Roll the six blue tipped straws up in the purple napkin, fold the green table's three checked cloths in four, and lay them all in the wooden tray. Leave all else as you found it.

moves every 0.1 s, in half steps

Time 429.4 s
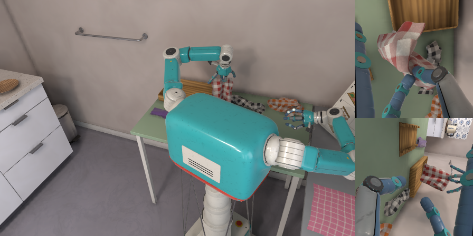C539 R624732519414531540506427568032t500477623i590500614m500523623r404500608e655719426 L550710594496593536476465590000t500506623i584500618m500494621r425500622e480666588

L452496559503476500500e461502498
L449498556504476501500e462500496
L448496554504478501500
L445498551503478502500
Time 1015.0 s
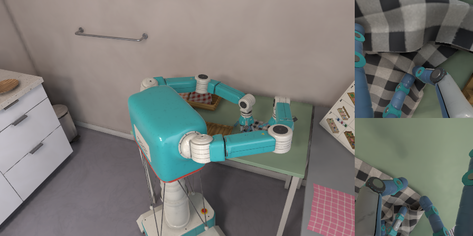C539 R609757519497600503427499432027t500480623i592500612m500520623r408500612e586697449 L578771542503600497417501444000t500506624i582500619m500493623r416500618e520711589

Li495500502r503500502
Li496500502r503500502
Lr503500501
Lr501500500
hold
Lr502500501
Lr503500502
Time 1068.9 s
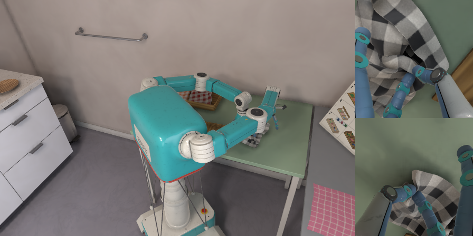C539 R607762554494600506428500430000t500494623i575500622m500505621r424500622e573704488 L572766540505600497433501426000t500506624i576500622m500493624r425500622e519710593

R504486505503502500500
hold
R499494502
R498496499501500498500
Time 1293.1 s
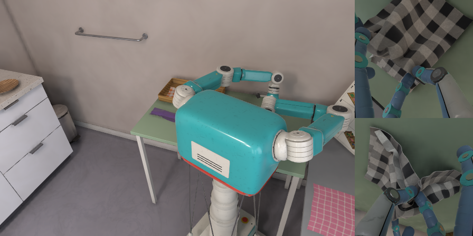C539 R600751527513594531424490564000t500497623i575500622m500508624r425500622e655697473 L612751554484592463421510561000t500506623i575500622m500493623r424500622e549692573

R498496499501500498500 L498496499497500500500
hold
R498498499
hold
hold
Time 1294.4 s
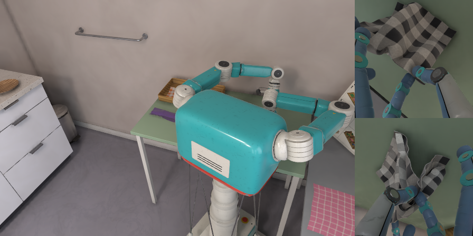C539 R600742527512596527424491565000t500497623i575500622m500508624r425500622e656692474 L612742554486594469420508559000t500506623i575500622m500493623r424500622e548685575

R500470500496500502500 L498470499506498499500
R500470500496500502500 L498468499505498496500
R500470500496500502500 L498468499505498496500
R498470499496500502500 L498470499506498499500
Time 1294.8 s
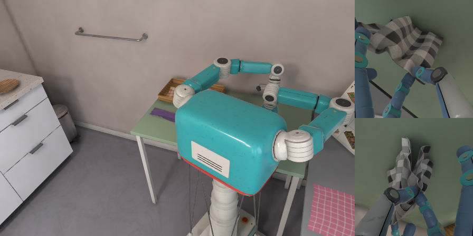C539 R601736527510596524424492565000t500497623i575500622m500508624r425500622e656688474 L612737554488595472419508559000t500506623i575500622m500493623r424500622e546681576

R500470497496500502500 L498470499506498499500
R500470500496498502500 L498470499507498498500
R500472500496498502500 L498472499507498498500
R500476500496500502500 L498474499506498499500
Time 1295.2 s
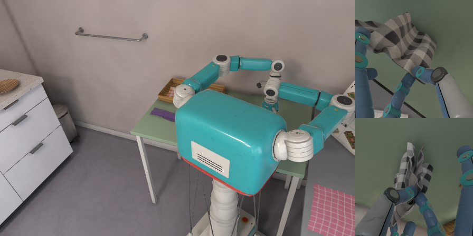C539 R601730527508597521424493564000t500497623i575500622m500508624r425500622e656685474 L612731555490597477418505557000t500506623i575500622m500493623r424500622e546677576

R501480498 L498480499503498500500
R498484499497500500500 L498484499501498498500
hold
R498496499
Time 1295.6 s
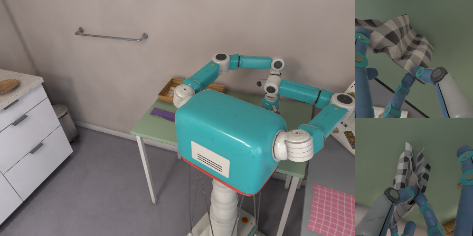C539 R601728527508598519424493565000t500497623i575500622m500508624r425500622e656683474 L612728555491597478418505557000t500506623i575500622m500493623r424500622e545675576

hold
hold
hold
hold
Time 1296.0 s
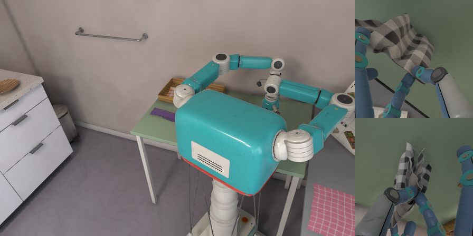C539 R601728527508598519424493565000t500497623i575500622m500508624r425500622e656683474 L612728555491597477418505557000t500506623i575500622m500493623r424500622e545675576

hold
hold
hold
hold
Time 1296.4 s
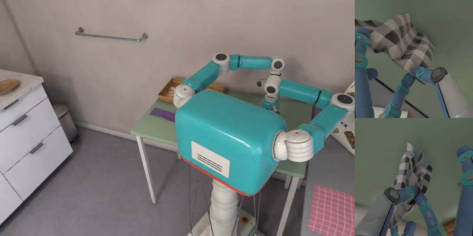C539 R601728527508598519424493565000t500497623i575500622m500508624r425500622e656683474 L612728555491597477418505557000t500506623i575500622m500493623r424500622e545675576

hold
hold
hold
R500494500500498500500 L497494500501498498500
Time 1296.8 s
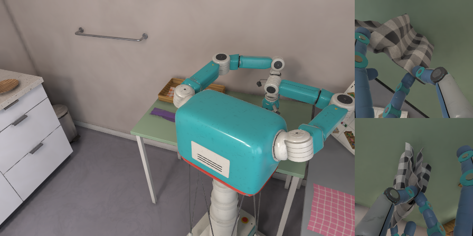C539 R601728527508598519424493564000t500497623i575500622m500508624r425500622e656683474 L612728555491597477418505556000t500506623i575500622m500493623r424500622e545675576

R503492500500496500500 L497492500501494498500e496486502
R504490501501492498500 L496488502501492498500e492484504
R506488502500490497500 L493488502500490500500e489492507
R506486502498488499500 L492486504501486498500e487494510
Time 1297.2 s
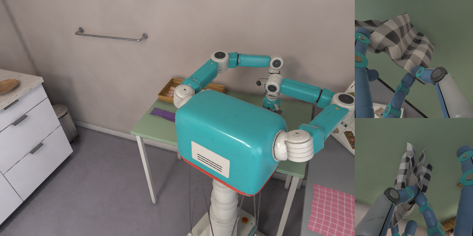C539 R602726527508598520420494560000t500497623i575500622m500508624r425500622e656682474 L612727555493597478414506550000t500506623i575500622m500493623r424500622e543673577

R507486501498486499500 L492486504501484498500
R507484501500486497500 L495484504501486498500
R509484502500486497500 L493482502501486498500
R508484503500486497500 L492484504500484497500
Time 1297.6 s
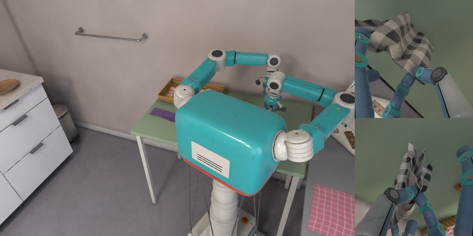C539 R604723528507598520414496551000t500497623i575500622m500508624r425500622e657681473 L610724557497598478409507540000t500506623i575500622m500493623r424500622e540671579

R508484503500486497500 L492484504500484497500
R509484502498486499500 L492486504501484498500
R509486502498486499500 L492484504501486498500
R509486502500486497500 L494484505501486498500
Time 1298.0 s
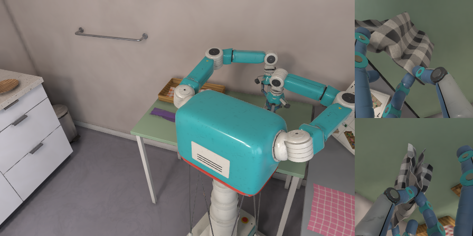C539 R607721529506598519409498541000t500498623i575500622m500508624r425500622e658679472 L609721558502598478405508530000t500506623i575500622m500493623r424500622e537669581

R506484502500486497500 L494484505500484497500
R508484503500486497500 L494486505500484497500
R508486503500486497500 L492486504501486498500
R508486506500486497500 L492486507501486498500
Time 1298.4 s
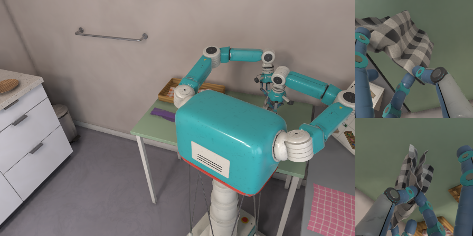C539 R608718530506598520405500531000t500498623i575500622m500508624r425500622e658678471 L608718559506598479402510518000t500506623i575500622m500493623r424500622e534667583

R508486509500486497500 L491486508502484497500
R507488513500486497500 L491486511502484497500
R505490516500486497500 L492488514502486497500
R505490519500486497500 L491490515502486497500
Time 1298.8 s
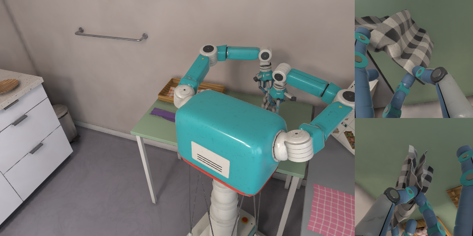C539 R610716533506598520402502521000t500498623i575500622m500508624r425500622e657677471 L607716562510598482401512507000t500506623i575500622m500493623r424500622e530666585

R506490522501486496500 L491490518502486497500
R506492522501486496500 L491492518502486497500
R506492522501484496500 L491492518502484497500e481486505
R506490522501486496500 L489492517501484498500
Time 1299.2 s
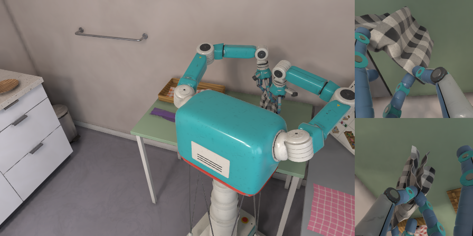C539 R612715539507598521401505509000t500498623i575500622m500508624r425500622e656676473 L605715567515598485401514496000t500506623i575500622m500493623r424500622e526664587

R506490522501486496500 L489490517501486496500
R504492524501486496500 L491492518502486497500
R504492524501486496500 L492490519502484497500
R506490522500484497500 L491490518502486497500
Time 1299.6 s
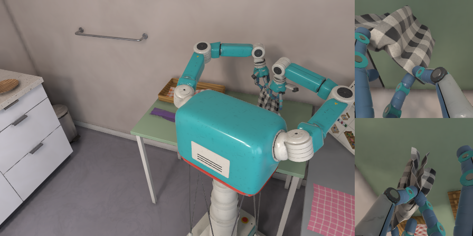C539 R614713544507597521400508499000t500498623i575500622m500508623r425500622e654675476 L604714571519597488403517485000t500506623i575500622m500493623r424500622e522662588

R506490522500486497500 L489492517502486497500
R504492521501488496500 L491492515502486497500
R504492518501488496500 L492492514502488497500
R503492512500490497500 L494492511501490498500
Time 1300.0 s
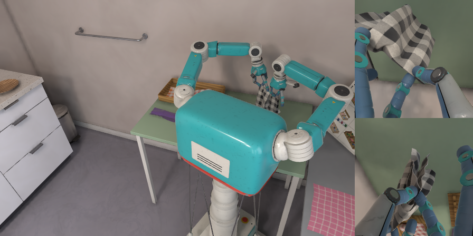C539 R615712549508597522401510489000t500498623i575500622m500508623r425500622e652674478 L602712575522597492405520476000t500506623i575500622m500493623r424500622e518661589

R503494510500494497500 L497494508501494498500
L496496505
hold
hold
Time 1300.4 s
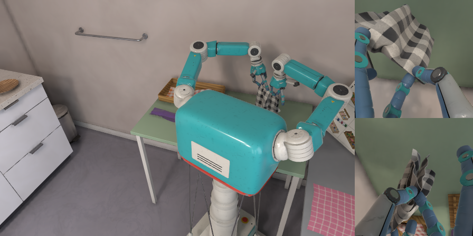C539 R615712550508597522401511487000t500498622i575500622m500508623r425500622e651674479 L602712576523597492406520474000t500506623i575500622m500493623r424500622e517661589

hold
hold
hold
hold
hold
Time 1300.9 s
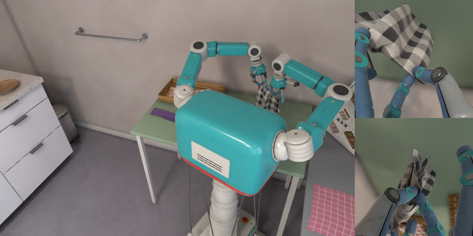C539 R615712550508597522401511487000t500498622i575500622m500508623r425500622e651674479 L602712576523597492405520474000t500506623i575500622m500493623r424500622e517661589

hold
hold
hold
hold
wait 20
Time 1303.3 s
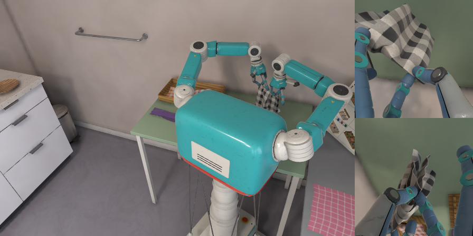C539 R615712550508597522401511487000t500498622i575500622m500508623r425500622e651674479 L602712576523597492405520474000t500506623i575500622m500493623r424500622e517661589

B496500500
B486500500
L496494495 B474500500
B462500500
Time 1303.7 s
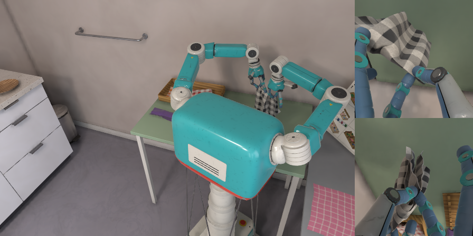C539 R610712544508597522401511487000t500498622i575500622m500508623r425500622e647674474 L596712570523597492405520474000t500506623i575500622m500493623r424500622e513661585

B452500499
B445500499
B440500499
B438500499
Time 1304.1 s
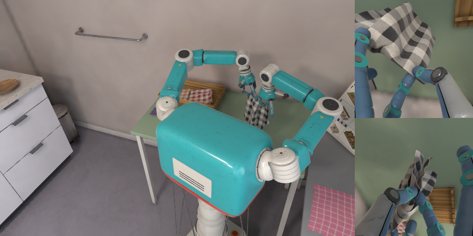C539 R593712525508597522401511487000t500498622i575500622m500508623r425500622e631674457 L579712552523597492405520474000t500506623i575500622m500493623r424500622e497661567

B442500499
B447500499
B455500499
B466500499
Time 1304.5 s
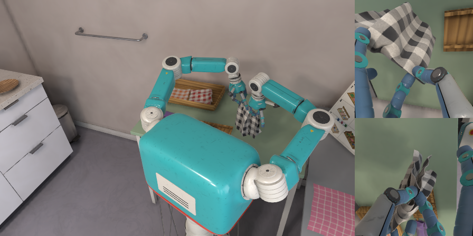C539 R578711509509597522401512487000t500498622i575500622m500508623r425500622e615674440 L565712536523597492406520474000t500506623i575500622m500493623r424500622e482661550

B479500499
B492500500
B498500504
B500500511
